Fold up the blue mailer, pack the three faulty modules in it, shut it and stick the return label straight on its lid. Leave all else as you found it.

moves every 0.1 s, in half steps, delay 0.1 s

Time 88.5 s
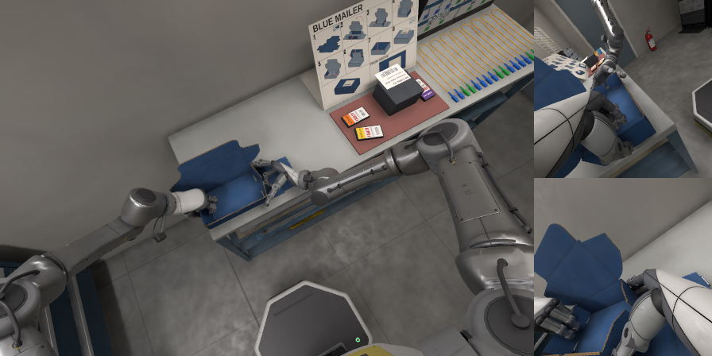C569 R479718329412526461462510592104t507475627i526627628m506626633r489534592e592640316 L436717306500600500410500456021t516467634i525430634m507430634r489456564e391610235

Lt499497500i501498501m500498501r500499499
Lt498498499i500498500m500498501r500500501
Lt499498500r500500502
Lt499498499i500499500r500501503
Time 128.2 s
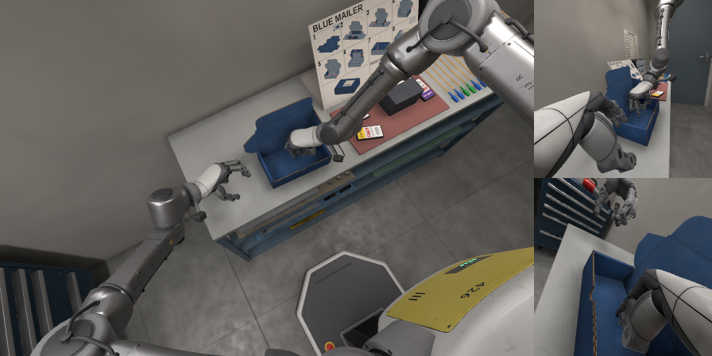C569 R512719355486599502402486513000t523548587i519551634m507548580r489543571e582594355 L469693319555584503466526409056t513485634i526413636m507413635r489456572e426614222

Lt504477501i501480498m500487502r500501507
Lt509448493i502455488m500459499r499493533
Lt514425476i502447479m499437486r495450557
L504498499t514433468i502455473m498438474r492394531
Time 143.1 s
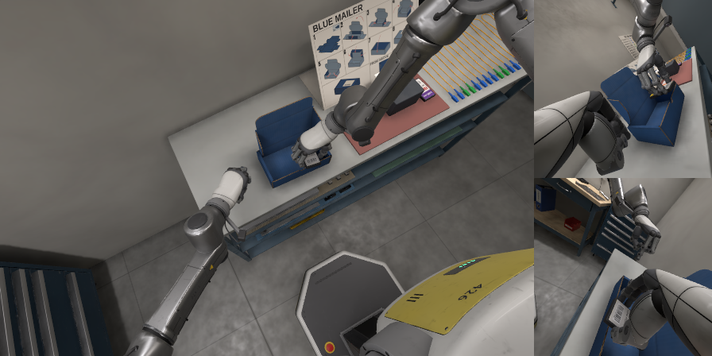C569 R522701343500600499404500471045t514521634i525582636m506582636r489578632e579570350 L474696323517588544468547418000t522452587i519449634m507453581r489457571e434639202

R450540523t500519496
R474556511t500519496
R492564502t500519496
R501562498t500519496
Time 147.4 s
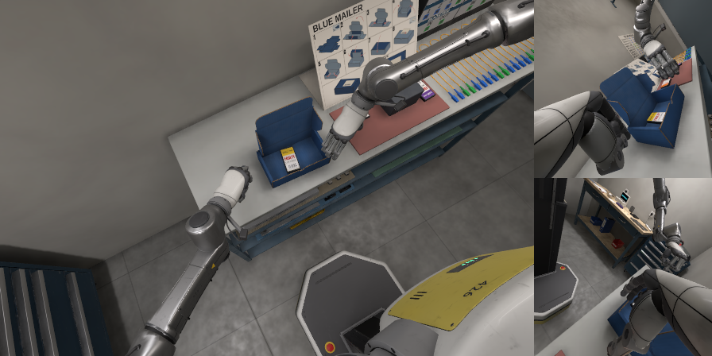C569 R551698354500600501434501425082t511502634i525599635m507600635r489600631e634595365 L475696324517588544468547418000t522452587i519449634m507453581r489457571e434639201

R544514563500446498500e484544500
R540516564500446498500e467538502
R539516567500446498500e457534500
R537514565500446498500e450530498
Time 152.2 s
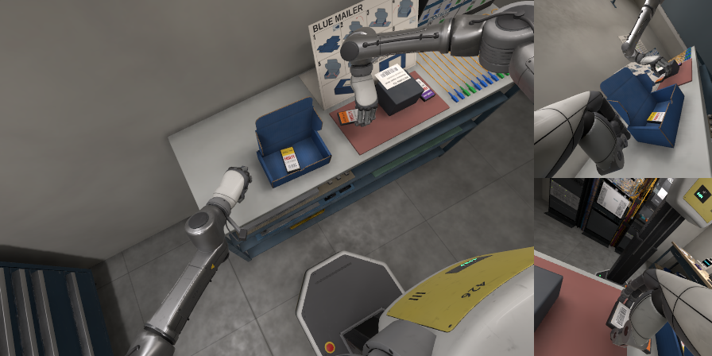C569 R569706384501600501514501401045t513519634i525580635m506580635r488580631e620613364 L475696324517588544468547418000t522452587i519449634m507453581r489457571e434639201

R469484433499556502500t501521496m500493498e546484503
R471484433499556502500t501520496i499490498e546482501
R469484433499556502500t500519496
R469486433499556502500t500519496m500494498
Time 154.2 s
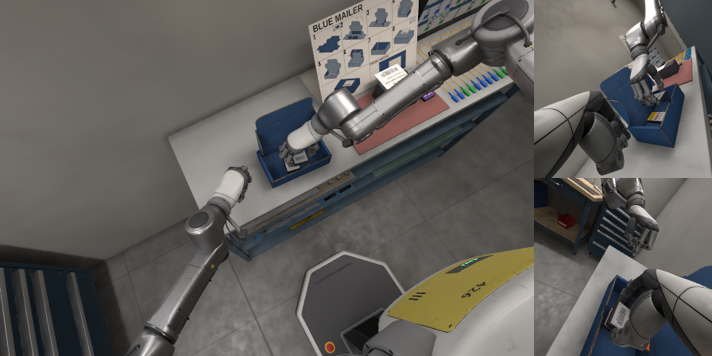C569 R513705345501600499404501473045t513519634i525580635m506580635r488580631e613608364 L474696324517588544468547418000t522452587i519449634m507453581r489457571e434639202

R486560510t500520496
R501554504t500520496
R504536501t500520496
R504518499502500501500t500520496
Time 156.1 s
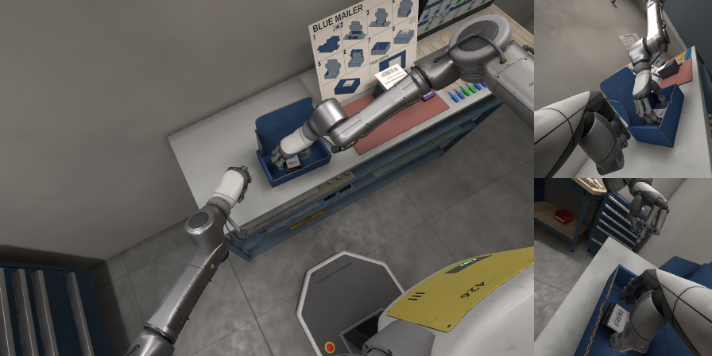C569 R509714347500600500404500473065t512510634i525591635m507591635r488590631e607616361 L474696324517588544468547418000t522452587i519449634m507453581r489457571e434639202

R565438472500510500500t498490500i500510500m500510500r500511500
R594456471500518500500t498489500i500510500m500510500r500511500
R607466484498522500500t498489499i500511500m500511500r500510500
R610474504498526500500i499505500m500508500r500509500e619504491
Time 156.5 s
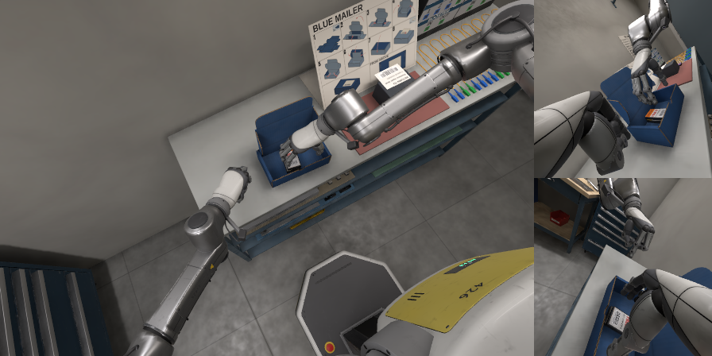C569 R520700344500600501402500481091t510497634i525604636m507604635r488605632e624613364 L474696324517588544468547418000t522452587i519449634m507453581r489457571e434639202

R607482523498530500500i499504499m500505500
R604490538500530498500
R600492548500530498500
R598494554500532500500
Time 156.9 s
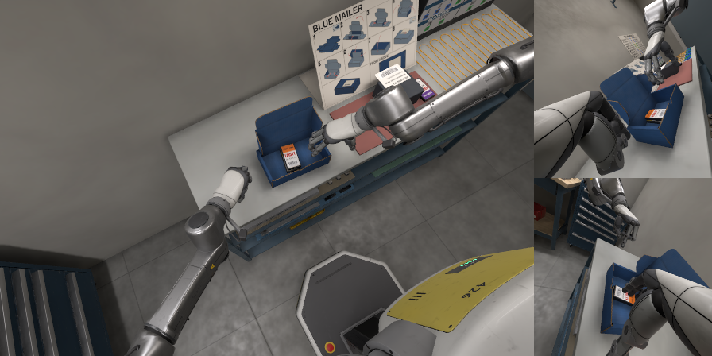C569 R543695348500600501400500502104t509490633i525611635m507612635r488613632e650614360 L474696324517588544468547418000t522452587i519449634m507453581r489457571e434639202

R595494559500530500500
R592496564500530498500
R586496567500530498500e561468473
R585496570500530500500
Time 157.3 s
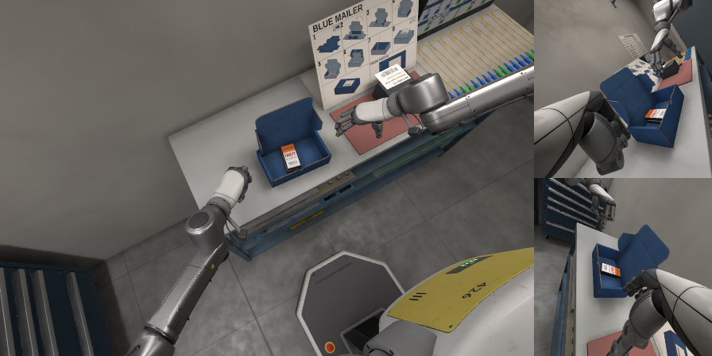C569 R564694361500600501403500525104t509490633i524612634m507612635r488613632e670611353 L475696324517588544468547418000t522452587i519449634m507453581r489457571e434639202

R583494570500530500500
R585496570500530500500
R585494570502530500500
R587496569502530500500
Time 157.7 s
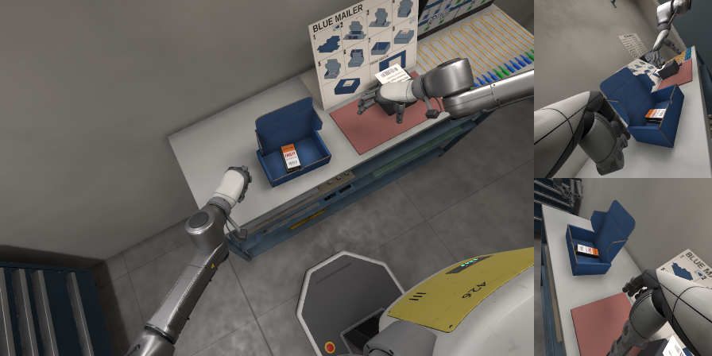C569 R582693377500600500411500546104t509490633i524612634m507612635r488613632e682605346 L475696324517588544468547418000t522452587i519449634m507453581r489457571e434639202

R585496570500530500500
R585494568500530500500
R583494568502528500500
R583494568501528498500e512480491
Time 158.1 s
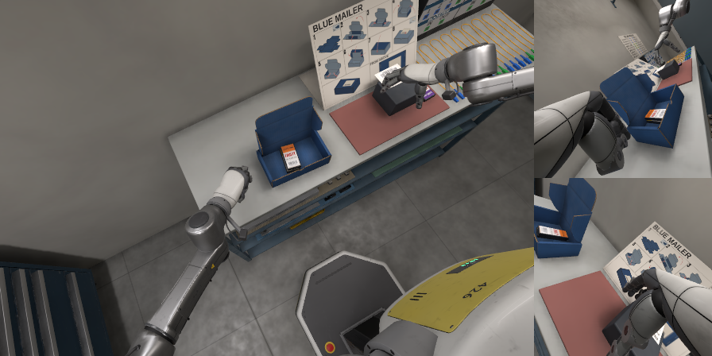C569 R600692392499600500424500565104t509490633i524612634m507612635r488613632e690601340 L475696324517588544468547418000t522452587i519449634m507453581r489457571e434639202

R585494568500530500500
R585494568500530500500
R585494570502530500500
R573506562501526498500
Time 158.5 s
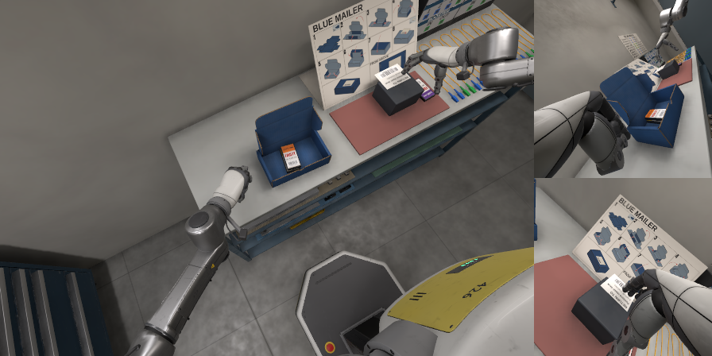C569 R619692408499600499440500580104t509490633i524612634m507612635r488613632e693597337 L475696324517588544468547418000t522452587i519449634m507453581r489457571e434639202

R554530544501520498500
R531550525502514500500
R510560508
R497550497
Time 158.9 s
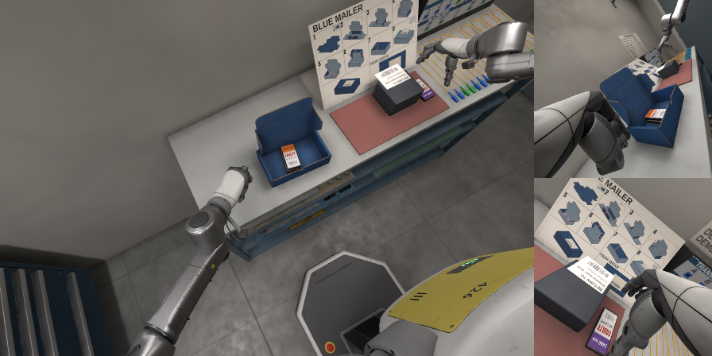C569 R631698419500600500453500588104t509490633i524612634m507612635r488613632e692601338 L475696324517588544468547418000t522452587i519449634m507453581r489457571e434639202

R495524495
hold
hold
hold
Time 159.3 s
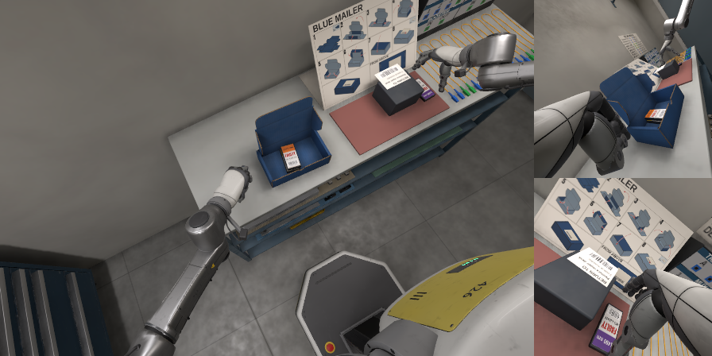C569 R631704419500600500454500589104t509490633i524612634m507612635r488613632e691607338 L475696324517588544468547418000t522452587i519449634m507453581r489457571e434639202

R499498496
hold
R499496496
hold
R499496496
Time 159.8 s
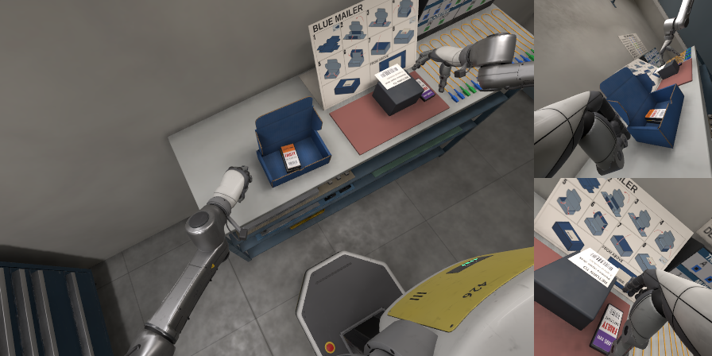C569 R631704419500600500454500589104t509490633i524612634m507612635r488613632e691607338 L475696324517588544468547418000t522452587i519449634m507453581r489457571e434639202

R499498496
hold
R500502498
R499522496500498500500
R497542497
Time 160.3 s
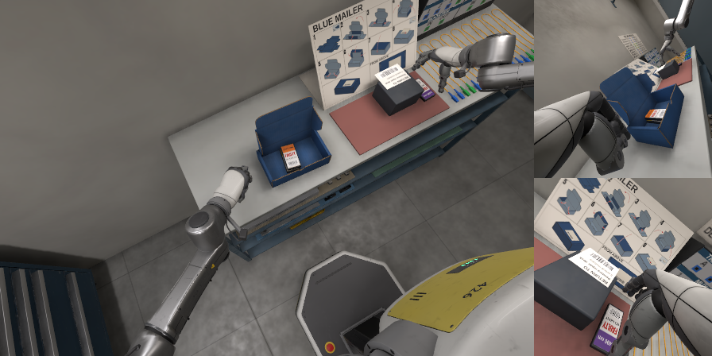C569 R631705419500600500454499589104t509490633i524612634m507612635r488613632e691607338 L475696324517588544468547418000t522452587i519449634m507453581r489457571e434639202

R498548499500496500500
R497546497
R497538497500498500500
R497528497500498500500
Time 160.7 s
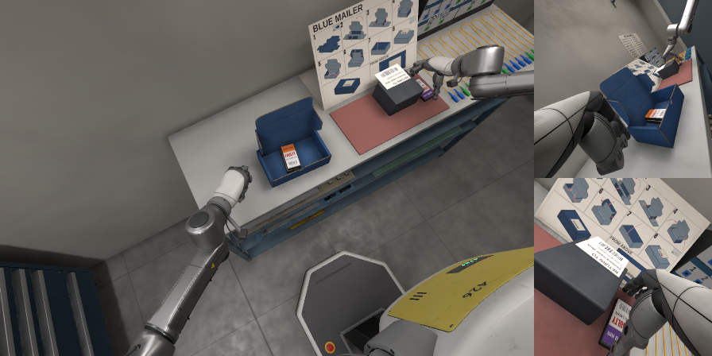C569 R630716418500600500451500587104t509490633i524612634m507612635r488613632e689615339 L475696324517588544468547418000t522452587i519449634m507453581r489457571e434639202

R499520496
R501512498
R500504498
hold
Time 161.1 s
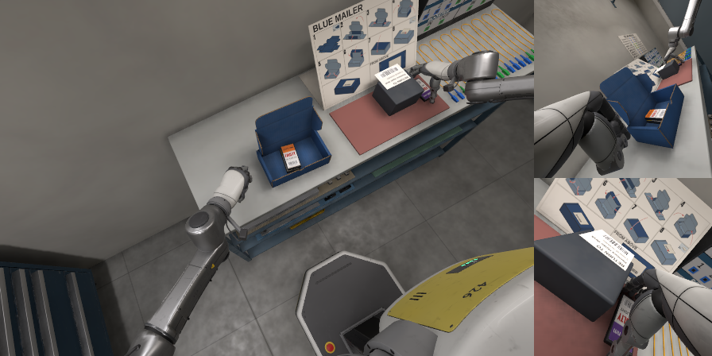C569 R630720418500600500451500587104t509490633i524612634m507612635r488613632e688619339 L475696324517588544468547418000t522452587i519449634m507453581r489457571e434639202

hold
Rt501505501i500493501m500497500r500496500
Rt501508501i500492501m500493500r500493500
Rt502511501i500493501m500490500r500490500
Rt501503500i500495500m500489500r500490500
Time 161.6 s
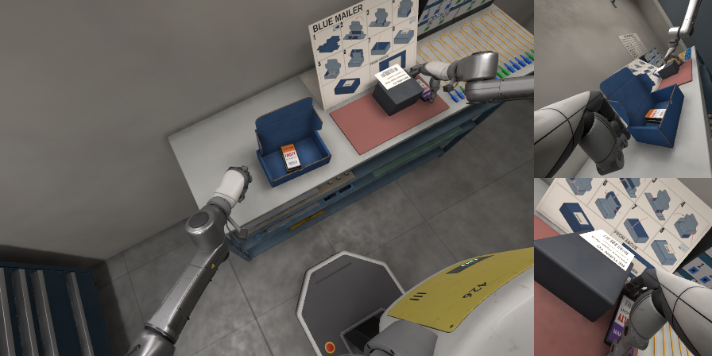C569 R630720418500600500451500587098t509495634i524606635m507610635r488610632e688620339 L475696324517588544468547418000t522452587i519449634m507453581r489457571e434639202

Rt500497499i501500500m500495500r500496500
Rt500508501i500496501m500499500r501500500
Rt501529501i500488501m500496500r500498500
Rt503545498i499477501m500491500r500496500
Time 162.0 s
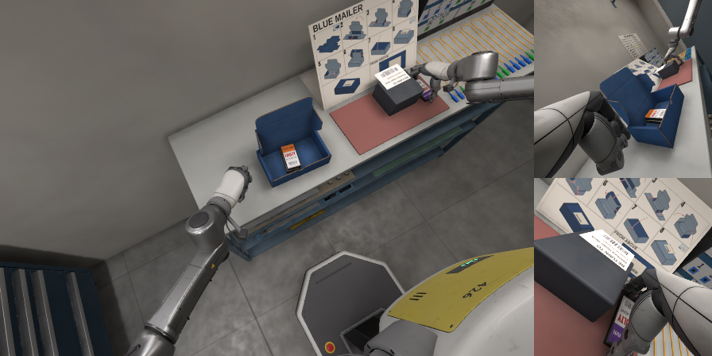C569 R630720418500600500451500587092t510495633i525604636m507603635r488603631e688620339 L475696324517588544468547418000t522452587i519449634m507453581r489457571e434639202

Rt503547496i499475500m500488500r500494501
Rt503547495i498473500m500486500r500493501
Rt503546495
Rt503546495
Rt503546495
Rt503546495
Rt503546495
Rt503546495
R500492498t503546495e492490510
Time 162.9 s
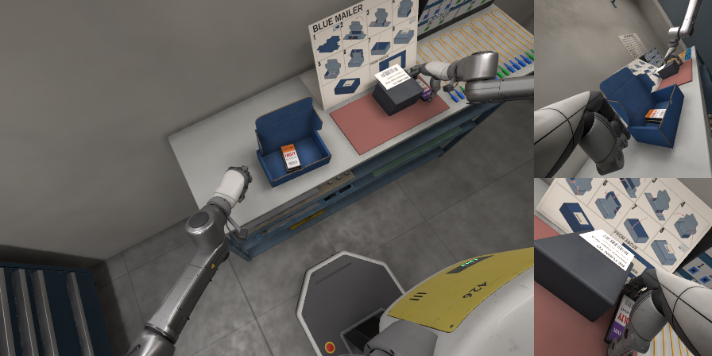C569 R630720418500600500451500587088t510500634i525603636m507604635r489604631e688620339 L475696324517588544468547418000t522452587i519449634m507453581r489457571e434639202

R500484498t503546495
R500464498t503546495
R501438496t503546495
R501438496t502546495
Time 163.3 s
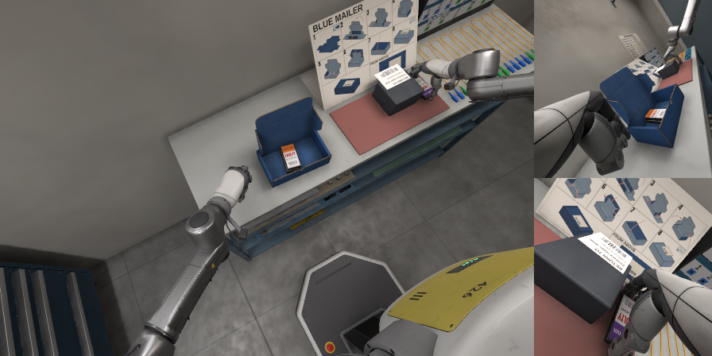C569 R630717418500600500451500587088t510500634i525603636m507604635r489604631e688616340 L475696324517588544468547418000t522452587i519449634m507453581r489457571e434639202

R501466496t502546495
Rt502546495
Rt502546495
Rt502546495i499473500
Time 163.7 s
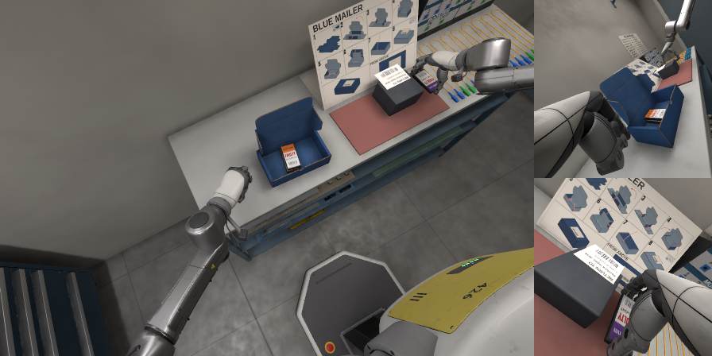C569 R630708418500600500451500587088t510500634i525603636m507604635r489604631e690609339 L475696324517588544468547418000t522452587i519449634m507453581r489457571e434639202

Rt502546495
R499492496t502546495
R499460496t502546495
R497426497502498500500t502546495
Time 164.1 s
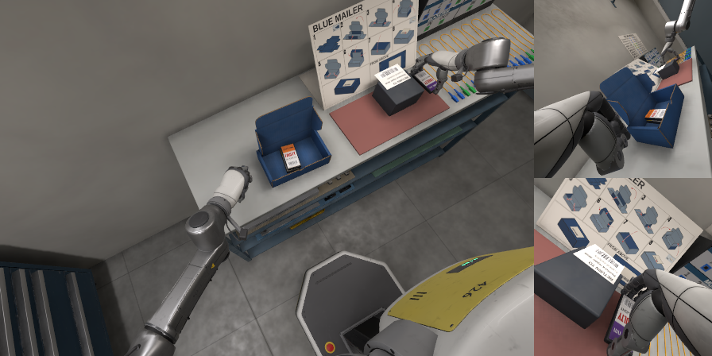C569 R630708418500600500451500587088t510500634i525603636m507604635r489604631e690609340 L475696324517588544468547418000t522452587i519449634m507453581r489457571e434639202

R491412490500496500500t502546495
R480416478500492500500t502546495
R455438459500484498500t502546495
R434466442500476498500t502546495
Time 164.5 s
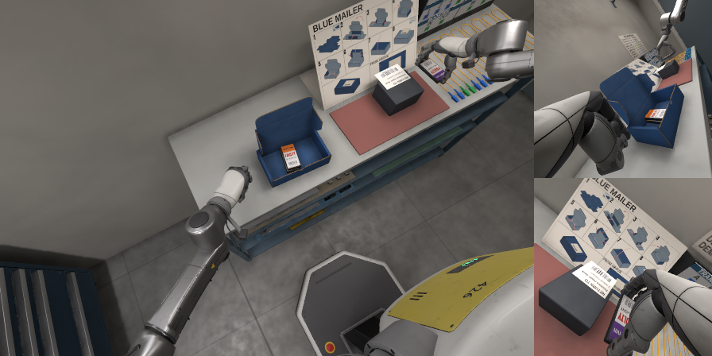C569 R627692416500600501448499585088t510500634i526603636m507604635r489604631e692597338 L475696324517588544468547418000t522452587i519449634m507453581r489457571e434639202

R422486433498472500500t502546495
R419496429498470500500t502546495e485502514
R416500428500470500500t502546495e478504520
R416498428500470500500t502546495e480510519
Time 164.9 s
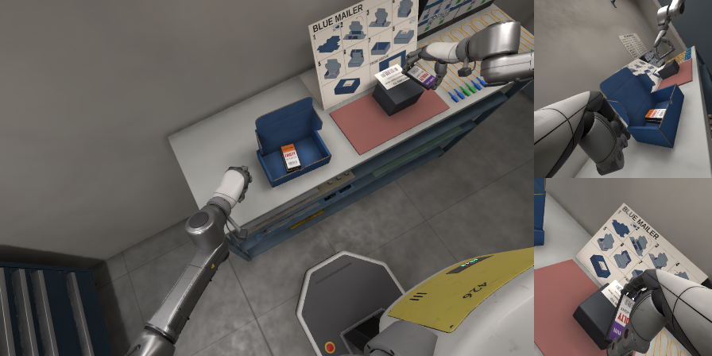C569 R612687403501600500432500573088t510500634i526603636m507604635r489604631e691594338 L475696324517588544468547418000t522452587i519449634m507453581r489457571e434639202

R418498427498470500500t503546495e475510523
R419498429499470502500t503546495
R419498429499470502500t503546495
R419500429500470500500t503546495i498473500m499486500
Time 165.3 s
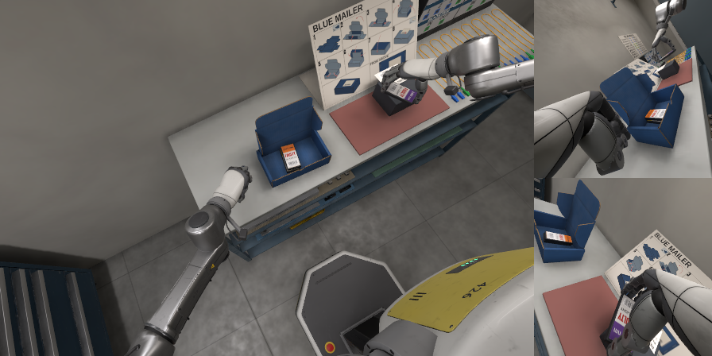C569 R594687388500600500417500556088t510500634i526603636m507604635r489604631e687596343 L475696324517588544468547418000t522452587i519449634m507453581r489457571e434639202

R419498429500470500500t503546495
R419500429498470500500t503546495
R419498429498470500500t503546495
R419498429500470500500t503546495e439516536
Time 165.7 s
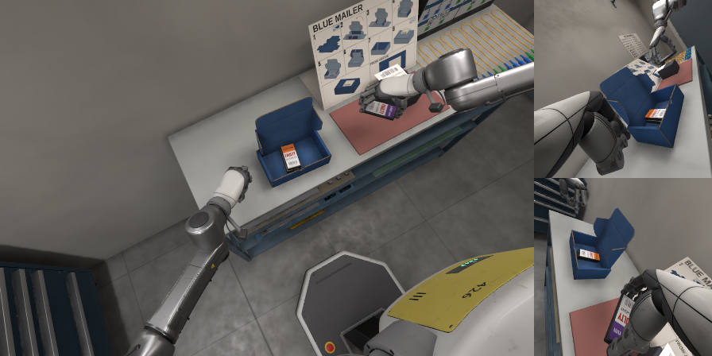C569 R576688373500600500407500536088t510500634i525603636m507604635r489604631e678601349 L475696324517588544468547418000t522452587i519449634m507453581r489457571e434639202

R417498430500470502500t503546495e431512537
R417504432500470502500t503546495
R416510436500470500500t503546495
R413514441498470500500t503546495
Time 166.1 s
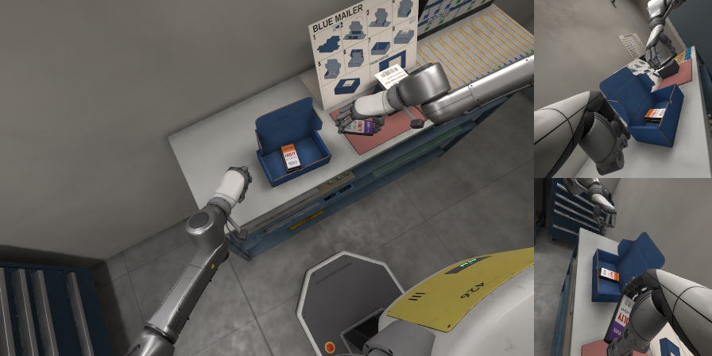C569 R557688358500600501401500514088t510500634i525603636m507604635r489604631e664604357 L475696324517588544468547418000t522452587i519449634m507453581r489457571e434639202

R413526447498468500500t502546495
R412532453500468502500t502546495
R412536460500470502500t502546495
R412538468500472500500t502546495e382500512
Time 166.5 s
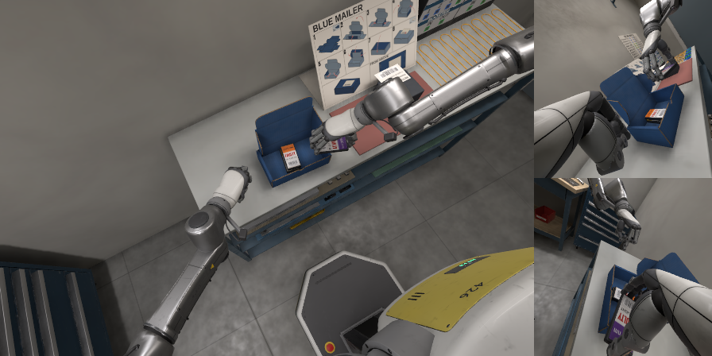C569 R538694347501600500401501490088t510500634i525603636m507604635r489604631e643609363 L474696324517588544468547418000t522452587i519449634m507453581r489457571e434639202

R413532490500478500500t502546495
R416528510500486502500t502546495
R423528523t502546495
R435530530t502546495
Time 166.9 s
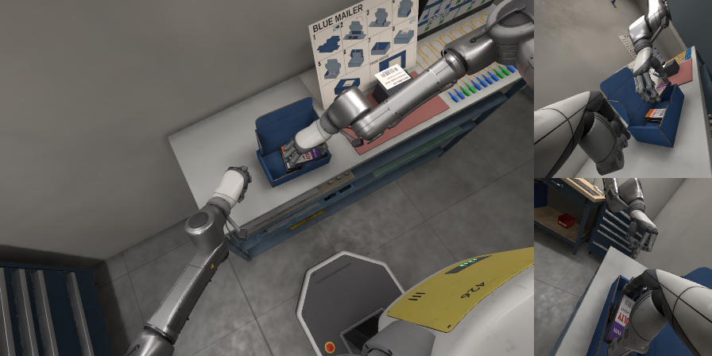C569 R518702344501600500404501473088t510500634i525603636m507604635r489604631e618608364 L474696324517588544468547418000t522452587i519449634m507453581r489457571e434639202

R462542522t502546495
R488552509t502546495
R502544501t502546495
R506526499t502546495
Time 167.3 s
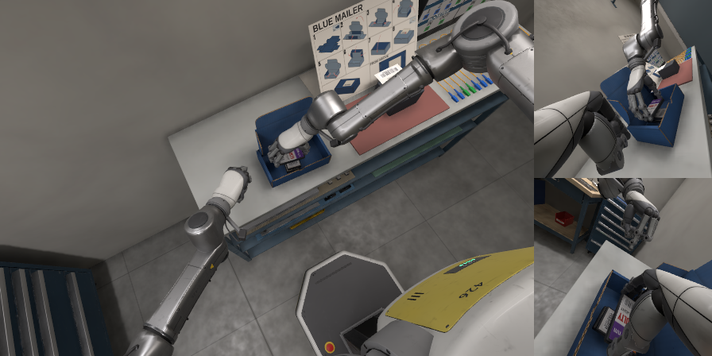C569 R508711349501600500404501473088t510500634i525603636m507604635r489604631e605612362 L474696324517588544468547418000t522452587i519449634m507453581r489457571e434639202

R506512499t502546495
Rt502546495
Rt502546495
Rt502546495
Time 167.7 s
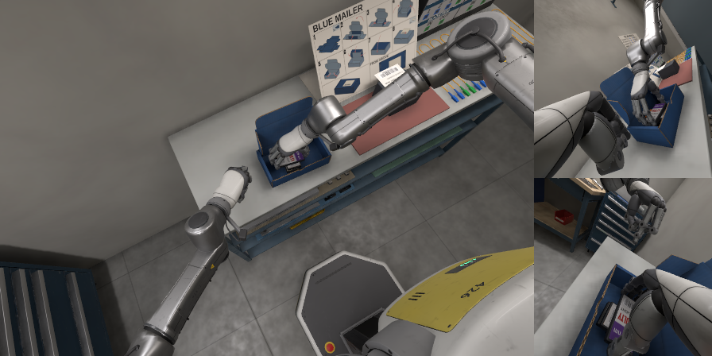C569 R509715349500600500404500473088t510500634i525603636m507604635r489604631e605615361 L474696324517588544468547418000t522452587i519449634m507453581r489457571e434639201

Rt502546495
Rt502546495
R506498499t502546495
R506498501t502546495
Rt502546495
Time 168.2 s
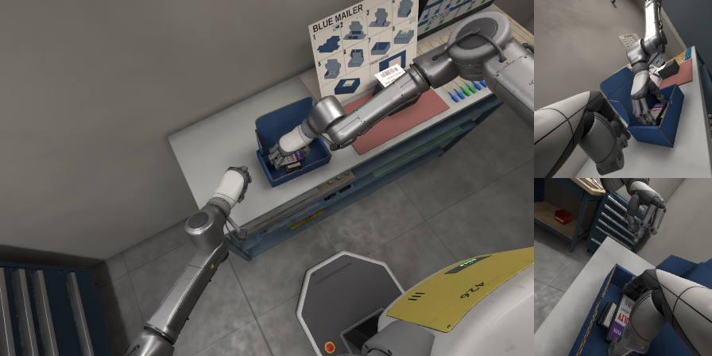C569 R509715349500600500404500473088t510500634i525603636m507604635r489604631e605615361 L474696324517588544468547418000t522452587i519449634m507453581r489457571e434639202

Rt502546495
Rt502546495
Rt502546495
Rt501528500i499483501m500491500r500496500
Rt500505500i500497500m500498500r500499500
Rt500499500i500501500m500501500r500501500
hold
Ri500501500m500501500r500501500
